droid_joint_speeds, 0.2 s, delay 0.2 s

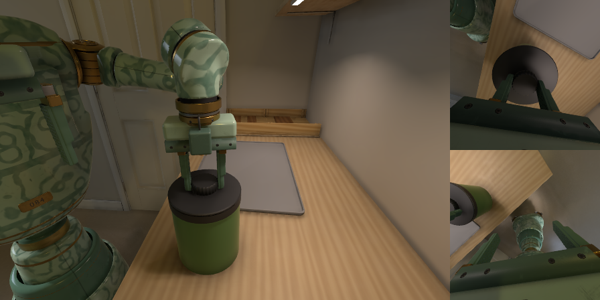R joints 123 19 -99 98 -99 105 -137, 435 -44 277, 0 0 -100, 0 -100 0, 110. L joints 84 33 -67 92 129 -134 -126, 517 174 173, 0 -1 -100, 78 63 0, 48. Torso joints 332. Camera 724 -60 392, -51 74 -45, 83 56 -2

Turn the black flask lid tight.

[0.00, 0.00, 0.00, 0.00, 0.00, 0.00, 0.00, 0.00, -0.09, -0.04, 0.15, -0.02, 0.02, -0.16, -0.68, 0.65, 0.000]
